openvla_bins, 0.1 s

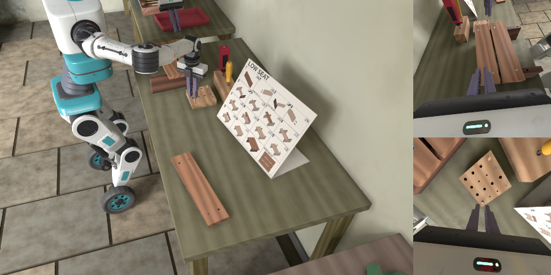R -62 -198 1517, -1 71 70, 88 34 -33, 16. L -157 -585 1783, 26 97 3, -93 26 -27, 9. Base. Camera 998, 0 -71 -70

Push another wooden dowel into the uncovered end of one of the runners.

129 129 131 128 128 128 31 128 128 128 128 128 128 19 128 128 128
